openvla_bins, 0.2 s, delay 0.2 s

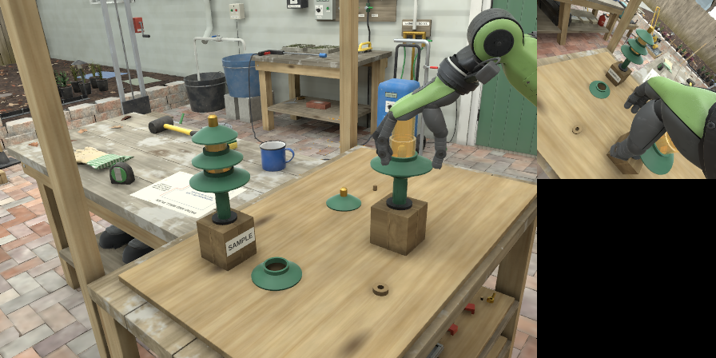R 240 -34 767, 7 91 40, -91 -11 41, 67, tips 15 5 124, 21 88 125, 4 88 126, -12 88 122. Base. Camera 546, -7 -91 -40

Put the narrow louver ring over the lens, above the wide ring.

128 128 128 128 128 128 178 128 128 128 128 128 128 128 128 128 128 128 128 143 128 129
